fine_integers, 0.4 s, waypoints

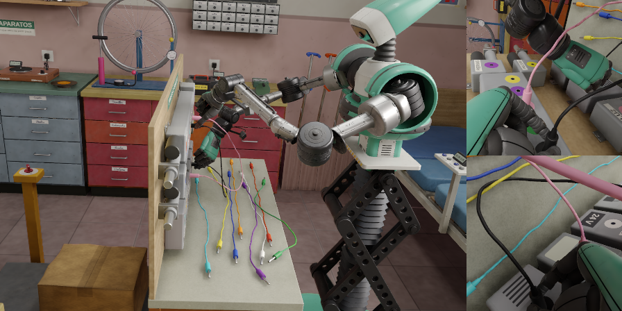R 598 -151 926, 66 -29 -69, -4 91 -42, 5, tips 19 32 124, 17 60 126, 7 45 63, -10 43 56, -22 41 51. L 596 -14 1126, 65 -2 -76, 14 99 9, 3, tips 19 -35 123, 15 -62 127, 6 -45 63, -10 -43 56, -22 -42 51. Base. Camera 561 1454 1590, -6 -93 -36, -100 4 6
59756,-15094,92599,-2417,23854,-5074,499,1854,3245,12392,1708,6014,12630,653,4474,6297,-1042,4268,5631,-2204,4139,5095,59588,-1424,112597,2067,24296,446,342,1880,-3540,12346,1517,-6241,12661,603,-4523,6317,-1049,-4305,5627,-2191,-4152,5130,0,0,0

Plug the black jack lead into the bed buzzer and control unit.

55771,-14622,95197,-2411,23857,-5093,1721,1626,2520,12387,1453,7059,12473,653,4374,6997,-1042,4168,6031,-2104,3939,5595,57667,-1601,113963,2061,24295,465,1681,1577,-2503,12438,1421,-7066,12544,603,-4223,6817,-1049,-4105,6227,-2191,-4052,5430,0,0,0
